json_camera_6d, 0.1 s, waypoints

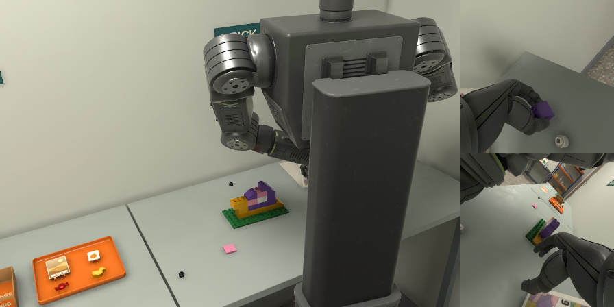R 279 63 1430, 3 89 46, -89 23 -39, 54, tips 12 6 104, 20 73 106, 5 73 105, -8 34 56, -18 33 50. L 397 161 1333, 2 88 47, -95 16 -26, 26, tips 13 -20 104, 19 -58 105, 5 -58 105, -8 -33 51, -18 -33 46. Base. Camera 817, -3 -89 -46
{"right": {"position": [0.279, 0.063, 1.430], "rotation": [0.450, 0.399, -0.799, -0.893, 0.232, -0.387], "gripper": 0.054, "thumb": [0.012, 0.006, 0.104], "index": [0.020, 0.073, 0.106], "middle": [0.005, 0.073, 0.105], "ring": [-0.008, 0.034, 0.056], "little": [-0.018, 0.033, 0.050]}, "left": {"position": [0.397, 0.161, 1.333], "rotation": [0.302, 0.442, -0.844, -0.953, 0.162, -0.256], "gripper": 0.026, "thumb": [0.013, -0.020, 0.104], "index": [0.019, -0.058, 0.105], "middle": [0.005, -0.058, 0.105], "ring": [-0.008, -0.033, 0.051], "little": [-0.018, -0.033, 0.046]}, "base": [0.000, 0.000, 0.000]}

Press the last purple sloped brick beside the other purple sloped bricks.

{"right": {"position": [0.279, 0.063, 1.430], "rotation": [0.455, 0.405, -0.793, -0.890, 0.235, -0.390], "gripper": 0.055, "thumb": [0.012, 0.005, 0.104], "index": [0.020, 0.072, 0.106], "middle": [0.005, 0.073, 0.105], "ring": [-0.008, 0.034, 0.055], "little": [-0.018, 0.033, 0.050]}, "left": {"position": [0.339, 0.131, 1.325], "rotation": [-0.028, 0.494, -0.869, -0.999, 0.000, 0.032], "gripper": 0.011, "thumb": [0.016, -0.049, 0.093], "index": [0.018, -0.041, 0.100], "middle": [0.004, -0.043, 0.099], "ring": [-0.008, -0.033, 0.049], "little": [-0.017, -0.033, 0.045]}, "base": [0.000, 0.000, 0.000]}
